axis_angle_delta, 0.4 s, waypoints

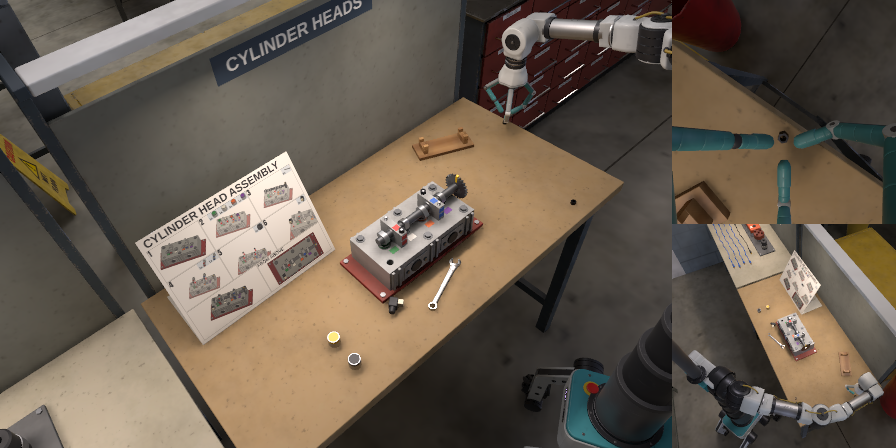R 511 -654 854, 0 0 -100, -92 39 0, 26, tips 0 -19 167, 16 9 168, -17 10 167. Base. Camera 398 783 1952, 32 -58 -75, -92 -38 -10

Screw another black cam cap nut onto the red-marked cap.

position: 0.1 0.0 -2.5; rotation: 0.01 -0.04 1.00 6.3; gripper: 2.5; thumb: 0.0 0.1 0.0; index: 0.0 0.0 0.0; middle: 0.0 0.0 0.0
base: 0.0 0.0 0.0
